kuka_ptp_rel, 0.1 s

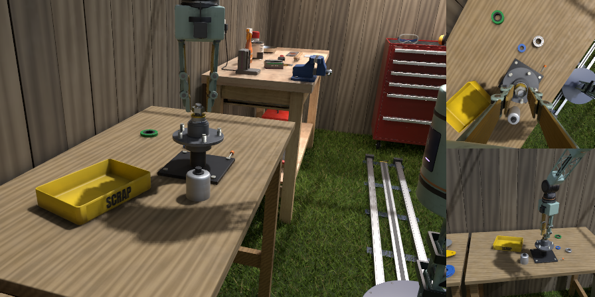R joints -19 41 101 0 38 -94, 769 258 191, 0 0 -100, -92 -39 0, 41. Torso joints 229. Base. Camera 423 1234 460, 25 -90 -36, -96 -28 3

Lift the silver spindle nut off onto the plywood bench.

PTP_REL {A1 0.00, A2 -0.01, A3 0.02, A4 -0.02, A5 -0.03, A6 8.62}
